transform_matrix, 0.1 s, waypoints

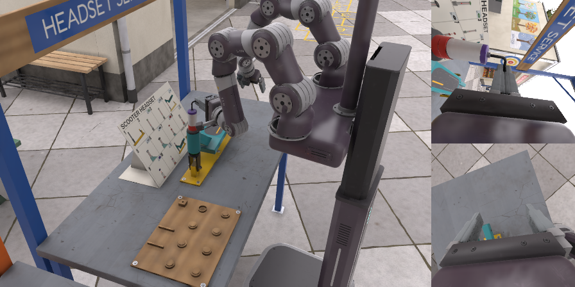R 451 -376 211, 2 -54 -84, -100 -2 0, 94. L 459 69 338, 91 -40 1, -1 1 100, 5. Base. Camera -264 1145 1008, 43 -71 -55, -86 -51 -1
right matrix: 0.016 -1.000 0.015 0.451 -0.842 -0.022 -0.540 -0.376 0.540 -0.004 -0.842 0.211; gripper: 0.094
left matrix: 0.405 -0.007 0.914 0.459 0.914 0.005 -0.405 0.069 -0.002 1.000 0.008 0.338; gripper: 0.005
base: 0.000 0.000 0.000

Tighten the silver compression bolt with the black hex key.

right matrix: 0.016 -1.000 0.015 0.451 -0.840 -0.022 -0.541 -0.376 0.542 -0.004 -0.841 0.211
left matrix: 0.399 -0.005 0.917 0.458 0.917 0.005 -0.399 0.069 -0.003 1.000 0.007 0.338; gripper: 0.000
